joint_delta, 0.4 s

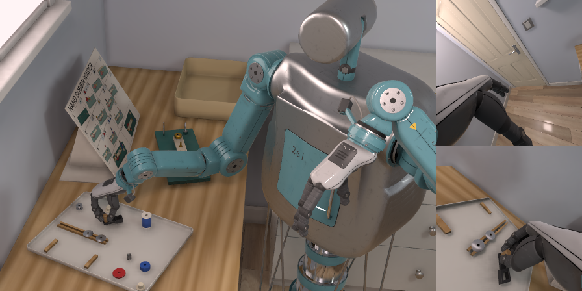R joints 12 13 9 101 -15 -84 48, 456 -430 43, 1 1 -100, 54 -84 0, 5, tips 16 37 124, 24 57 125, 6 56 125. L joints 106 56 -52 116 84 -111 54, 426 266 504, 0 0 -100, -100 0 0, 96, tips 15 12 123, 21 -106 124, 4 -106 125. Torso joints 343. Base. Camera 1133 766 1188, -56 -62 -55, -76 65 5

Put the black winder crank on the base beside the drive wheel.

R410567547631653499363495t499513495i498492497m500493496 L500500500500500500500500
